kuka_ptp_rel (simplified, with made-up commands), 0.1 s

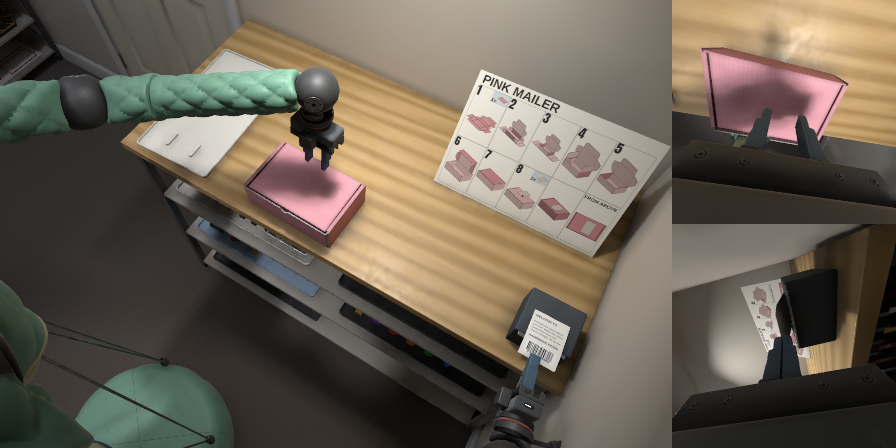R joints -25 70 -8 79 48 37 112, 621 -828 94, 99 12 -5, -5 0 -100, 0. L joints 56 1 -66 76 55 -102 63, 762 -224 161, -8 0 -100, -3 -100 0, 35. Torso joints 914. Base. Camera 216 -646 1095, 40 28 -87, 54 -84 -2

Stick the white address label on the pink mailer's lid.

R: PTP_REL {A1 -3.03, A2 0.69, A3 2.30, A4 1.30, A5 1.35, A6 0.18, A7 -0.83}
R: GRIP(0.5)
